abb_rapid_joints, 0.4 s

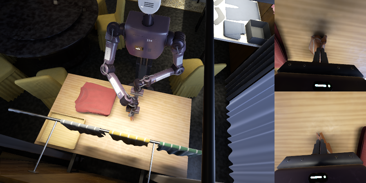R joints 39 8 -59 64 -63 -58 -66, 495 1 913, 17 0 -98, 0 -100 0, 3. L joints 1 18 -55 102 -7 -81 64, 331 3 911, 21 0 -98, 1 100 0, 3. Torso joints 939. Base. Camera 942 78 2265, -45 -5 -89, -20 98 4
T_ROB_R: MoveAbsJ [39.2,7.8,-59.0,64.2,-63.1,-57.8,-66.2], vmax, fine, tool0;
T_ROB_R: g_MoveTo 2.6;
T_ROB_L: MoveAbsJ [1.1,18.2,-55.2,102.4,-6.9,-80.9,63.5], vmax, fine, tool0;
T_ROB_L: g_MoveTo 3.3;
Set_torso [939.5];
Set_base [0.0,0.0,0.0];

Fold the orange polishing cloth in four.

T_ROB_R: MoveAbsJ [38.7,10.4,-58.8,66.2,-63.5,-56.8,-66.4], vmax, fine, tool0;
T_ROB_R: g_MoveTo 5.4;
T_ROB_L: MoveAbsJ [3.2,16.1,-57.7,100.0,-5.7,-81.4,64.4], vmax, fine, tool0;
T_ROB_L: g_MoveTo 5.8;
Set_base [0.0,-0.2,0.0];
